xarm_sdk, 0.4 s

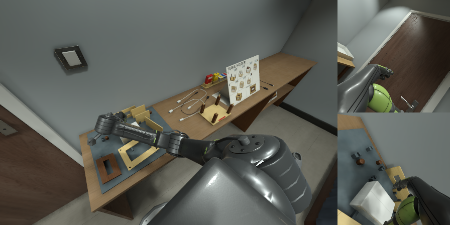R 555 -135 97, -2 -46 -89, 100 -4 0, 96, tips 15 -8 124, 23 102 125, 6 102 125, -10 40 66, -22 39 60. L 255 437 388, 90 -44 0, -42 -85 -33, 96, tips 15 12 123, 21 -106 124, 4 -106 125, -13 -107 122, -28 -104 102. Base. Head -40 45. Camera 82 -51 632, 54 -45 -71, -64 -77 0
right.set_servo_cartesian([555.4, -134.8, 96.7, -179.9, 27.6, 87.8])
right.set_gripper_position(847)
right.move_thumb(15.1, -8.4, 124.2)
right.move_index(23.3, 102.0, 125.5)
right.move_middle(6.1, 102.5, 125.3)
right.move_ring(-10.0, 40.4, 65.7)
right.move_little(-21.6, 38.8, 59.9)
left.set_servo_cartesian([255.0, 437.5, 387.6, -89.9, -70.9, -116.3])
left.set_gripper_position(850)
left.move_thumb(15.0, 12.0, 123.1)
left.move_index(21.1, -105.6, 124.2)
left.move_middle(4.0, -106.2, 125.3)
left.move_ring(-12.6, -106.9, 121.5)
left.move_little(-28.1, -104.4, 102.2)
base.move(0.0, 0.0, 0.0)
head.move(-40.0, 45.4)

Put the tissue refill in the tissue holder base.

right.set_servo_cartesian([553.7, -142.0, 91.8, -179.7, 27.7, 87.8])
right.set_gripper_position(842)
right.move_thumb(15.1, -8.4, 124.3)
right.move_index(23.2, 102.1, 125.5)
right.move_middle(6.1, 102.3, 125.3)
right.move_ring(-10.1, 40.5, 65.5)
right.move_little(-21.0, 38.7, 59.5)
left.set_servo_cartesian([255.1, 438.0, 387.4, -90.0, -70.9, -116.2])
base.move(-0.1, -0.1, 0.0)
